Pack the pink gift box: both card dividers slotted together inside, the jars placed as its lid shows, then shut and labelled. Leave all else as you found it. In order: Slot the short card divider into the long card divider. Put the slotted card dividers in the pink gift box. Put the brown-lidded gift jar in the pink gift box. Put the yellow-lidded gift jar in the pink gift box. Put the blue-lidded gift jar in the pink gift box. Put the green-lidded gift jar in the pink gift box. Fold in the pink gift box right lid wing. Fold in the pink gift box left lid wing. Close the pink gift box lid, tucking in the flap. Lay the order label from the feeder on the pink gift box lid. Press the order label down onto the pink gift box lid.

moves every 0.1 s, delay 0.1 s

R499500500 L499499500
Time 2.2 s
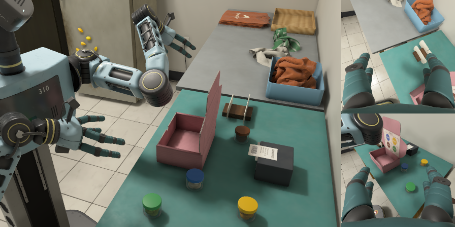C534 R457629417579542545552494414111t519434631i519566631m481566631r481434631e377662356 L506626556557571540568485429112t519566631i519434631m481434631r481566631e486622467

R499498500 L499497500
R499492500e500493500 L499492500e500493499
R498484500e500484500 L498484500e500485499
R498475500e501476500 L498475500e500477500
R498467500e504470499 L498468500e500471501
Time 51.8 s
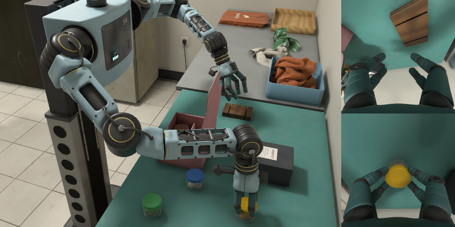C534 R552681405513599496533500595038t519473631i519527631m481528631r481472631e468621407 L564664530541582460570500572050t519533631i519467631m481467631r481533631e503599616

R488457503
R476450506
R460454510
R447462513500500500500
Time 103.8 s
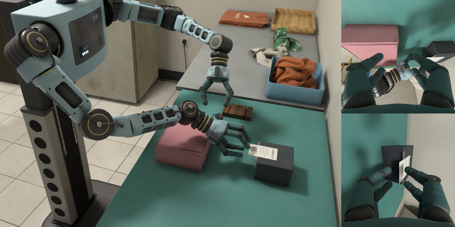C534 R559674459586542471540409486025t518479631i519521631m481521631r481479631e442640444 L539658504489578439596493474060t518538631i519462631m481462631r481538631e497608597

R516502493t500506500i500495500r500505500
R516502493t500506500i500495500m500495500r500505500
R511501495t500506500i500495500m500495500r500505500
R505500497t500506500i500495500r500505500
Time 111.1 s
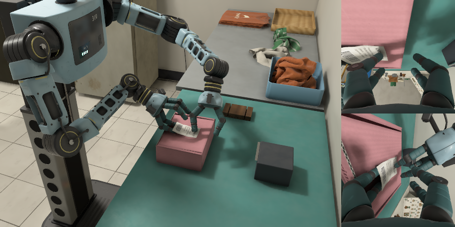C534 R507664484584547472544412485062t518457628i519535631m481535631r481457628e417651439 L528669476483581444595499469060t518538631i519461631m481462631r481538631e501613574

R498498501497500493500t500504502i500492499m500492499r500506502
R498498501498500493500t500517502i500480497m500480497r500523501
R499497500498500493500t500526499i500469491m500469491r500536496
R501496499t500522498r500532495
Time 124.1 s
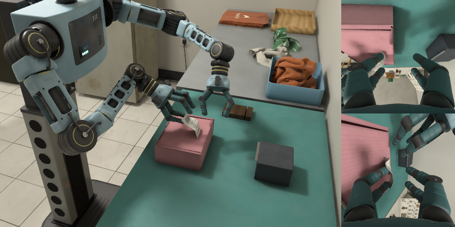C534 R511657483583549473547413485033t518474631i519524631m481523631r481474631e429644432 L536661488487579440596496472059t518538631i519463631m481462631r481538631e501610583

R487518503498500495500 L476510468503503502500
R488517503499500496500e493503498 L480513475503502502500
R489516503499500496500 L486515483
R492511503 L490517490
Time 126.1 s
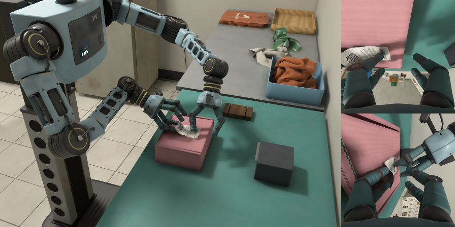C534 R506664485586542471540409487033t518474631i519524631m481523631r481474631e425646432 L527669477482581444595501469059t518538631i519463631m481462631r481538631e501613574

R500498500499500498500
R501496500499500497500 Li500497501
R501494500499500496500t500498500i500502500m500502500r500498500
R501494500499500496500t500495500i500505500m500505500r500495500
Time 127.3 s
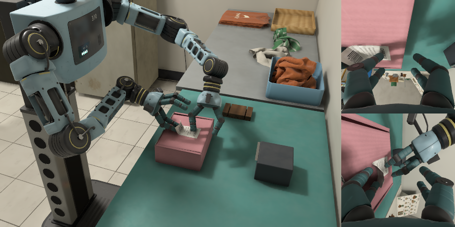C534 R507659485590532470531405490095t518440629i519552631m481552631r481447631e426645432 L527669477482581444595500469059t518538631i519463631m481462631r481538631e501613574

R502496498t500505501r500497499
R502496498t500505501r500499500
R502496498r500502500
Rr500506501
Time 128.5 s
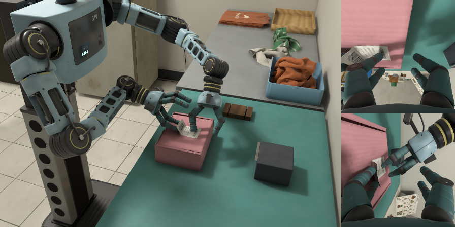C534 R508658484590531470530405490090t519446631i519553631m481553631r481446631e426645431 L528669476482581444595500469060t518538631i519462631m481462631r481538631e501613574

hold
R495500501
R492500503
R487499504
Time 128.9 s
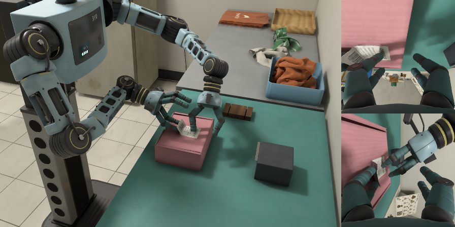C534 R507657484590531470529405490090t519446631i519553631m481553631r481446631e426645431 L527669477482581444595500469060t518538631i519462631m481462631r481538631e501613574

R484499505e498501501
R482498506
R482498505
R486499504
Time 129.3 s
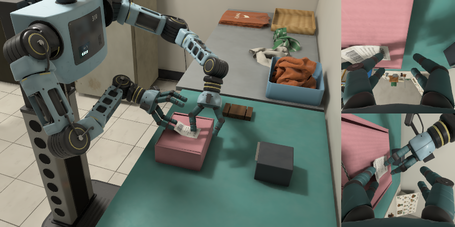C534 R503657486590531470529405490090t519446631i519553631m481553631r481446631e425646431 L527669477482581444595500469060t518538631i519462631m481462631r481538631e501613574

hold
hold
hold
hold
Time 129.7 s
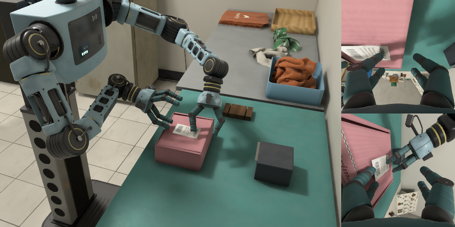C534 R500657487590531470530405490090t519446631i519553631m481553631r481446631e424646432 L527669477482581444595501469060t518538631i519462631m481462631r481538631e501613574

R495494488500500501500 L497495500
R490489474501500504500 L494488501498499498500i500497500
R489488457502498511500e484483459 L488486503497497495500
R491490445504497519500e482474450 L481487504495495493500i500501500
R497494441505495526500e483467447 L478495505495495493500
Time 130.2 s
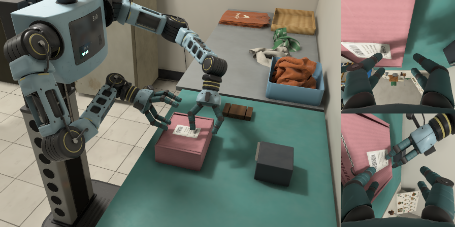C534 R498655480589535471534406489090t519446631i519553631m481553631r481446631e421644426 L526667477483581443595499470062t518538631i519460631m481462631r481538631e501612576

R502498440506493530500e485461449 L480502505495495495500i500502500
R505501441507492532500e486458453 L486509504
R506502443508491532500e488457459 L492512502
R505502448509492530500 L496510501
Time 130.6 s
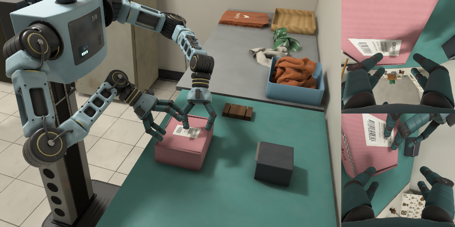C534 R498655462576561479560421488090t519446631i519553631m481553631r481447631e416633409 L521666478492579439597491476061t518538631i519461631m481462631r481538631e500612584

R504501457508493525500
R502500472506496517500 L498503501500500499500
R501500486504498509500
hold
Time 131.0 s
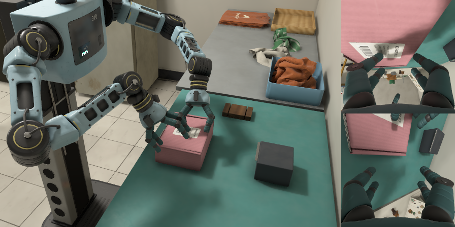C534 R499656446555583491582444488090t519446631i519553631m481553631r481447631e413622400 L520668478492578438597491476059t518538631i519462631m481462631r481538631e500613584

hold
hold
Li500499500
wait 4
Li500498501
hold
hold
L500496500
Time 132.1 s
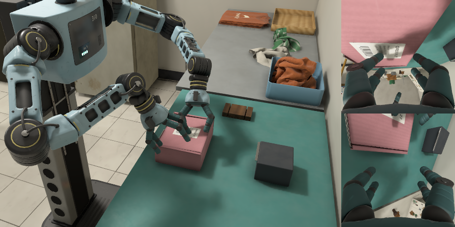C534 R499656446554584492583445488090t519446631i519553631m481553631r481447631e413622400 L520668478492578438597491476059t518538631i519463631m481462631r481538631e500613584

L498490501e502493502
L486490507e500493511
R499499502 L474493512e498494518
L473502513i500501500
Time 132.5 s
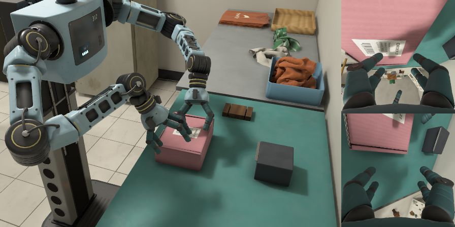C534 R500656446554584492583446488090t519446631i519553631m481553631r481447631e413622400 L517666479493578438597490476061t518538631i519461632m481462631r481538631e500611587

L482508508
L492511504
L497509501
L499505500
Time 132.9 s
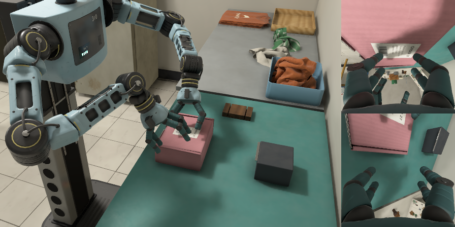C534 R500656446554584492583446488090t519446631i519553631m481553631r481447631e414622400 L513668481493578438597490476060t518538631i519462631m481462631r481538631e499612589

L499502500
L500497500
L503490499
L516487496i500499500
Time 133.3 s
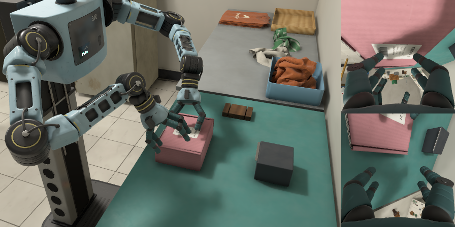C534 R499656446554584492583446488090t519446631i519553631m481553631r481447631e414622400 L512668481493578438597491476060t518538631i519462631m481462631r481538631e499612589

R499499500 L531487491
L543493488
L547499486
L536506490
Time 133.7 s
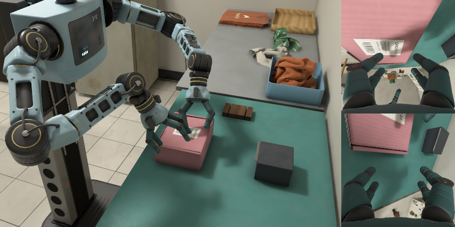C534 R500656446554584492583445488090t519446631i519553631m481553631r481447631e413622400 L524665478492578438597490476060t518538631i519462631m481462631r481538631e501612583

L521510494
L508511499
L502508501
hold
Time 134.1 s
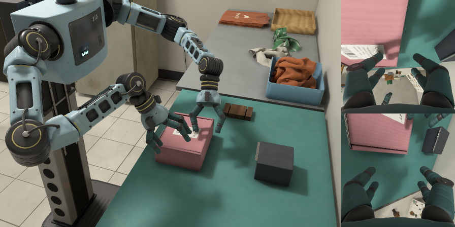C534 R500656446554584492583445488090t519446631i519553631m481553631r481447631e413622400 L529668476493578438597490476060t518538631i519462631m481462631r481538631e501613579

hold
hold
R498497498500499499500 L499490502e502493503
R496494495 L499477507e503487509
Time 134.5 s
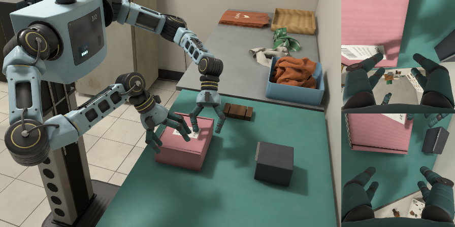C534 R499656446554584492583445488090t519446631i519553631m481553631r481447631e413622400 L529668476492578438597491476060t518538631i519462631m481462631r481538631e501613579

R493492492499500498500 L498467521500499499500
R491490491499500497500 L496465538
R490489491 L494472554501499498500
R491489491499500497500 L494478565
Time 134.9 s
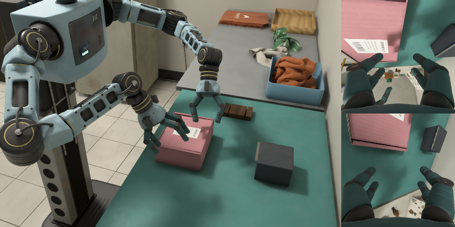C534 R497653443556582492581443488090t519446631i519553631m481553631r481447631e409619398 L529658485494579438597489478060t518538631i519462631m481462631r481538631e500608589

R491490490500500497500 L494483570502499498500
R492490490500500497500 L494486572502499498500
R492490489500500497500 L494487572502499498500e470481556
R492490489499500497500 L493488570502500498500
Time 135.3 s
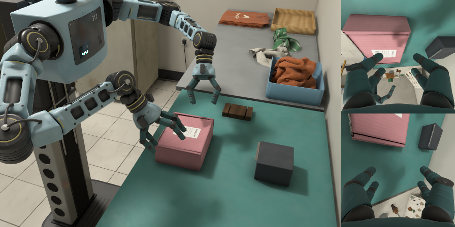C534 R495651440558581492580441488090t519446631i519553631m481553631r481447631e406616396 L528654505497579439597487479060t518538631i519462631m481462631r481538631e495604604

R492491490 L494489560
R493492492499500498500 L495491549501500499500
R495495495 L497494531
R497497497500500499500
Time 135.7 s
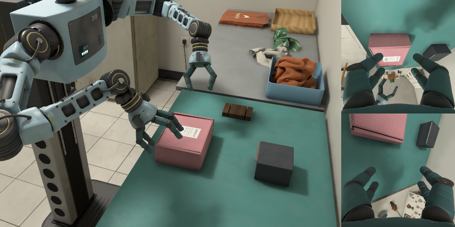C534 R493648437560579491578439489090t519446631i519553631m481553631r481447631e401612394 L526650523499580440597485479060t518538631i519462631m481462631r481538631e485599618

hold
hold
hold
L498499501
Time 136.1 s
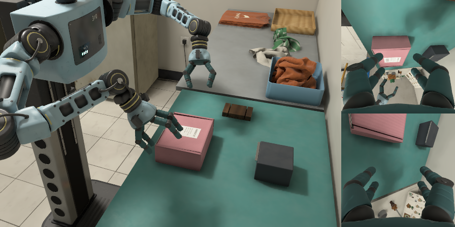C534 R493648437561579491578438489090t519446631i519553631m481553631r481447631e400611394 L526650525499580440597486479060t518538631i519462631m481462631r481538631e483598621

hold
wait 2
R499500499
hold
R498499499
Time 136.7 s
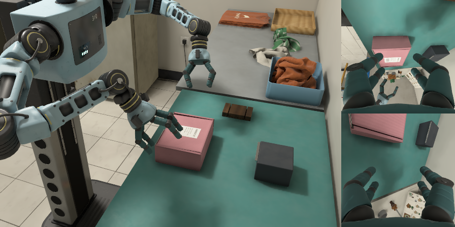C534 R493648437561579491578438489090t519446631i519553631m481553631r481447631e400610394 L526650526499580441597486479060t518538631i519462631m481462631r481538631e483598621

R498499499
hold
hold
hold
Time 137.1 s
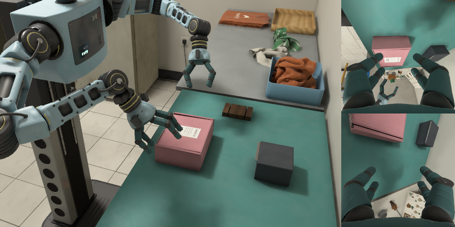C534 R493647436561579491578438489090t519446631i519553631m481553631r481447631e400610393 L526650526499580441597486479060t518538631i519462631m481462631r481538631e483598621

hold
hold
hold
hold
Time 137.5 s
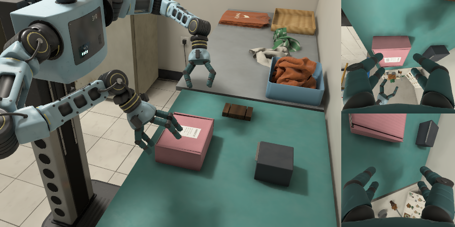C534 R493648436561579491578438489090t519446631i519553631m481553631r481447631e400610393 L526650526499580441597486479060t518538631i519462631m481462631r481538631e483598621

hold
hold
hold
hold
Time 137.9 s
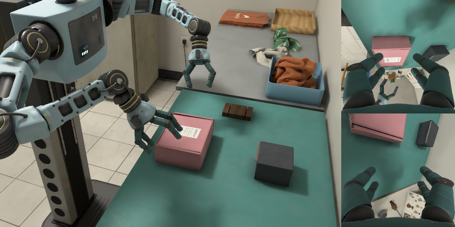C534 R493647436561579491578438489090t519446631i519553631m481553631r481447631e400610393 L526650526499580441597486479060t518538631i519462631m481462631r481538631e483598621

done
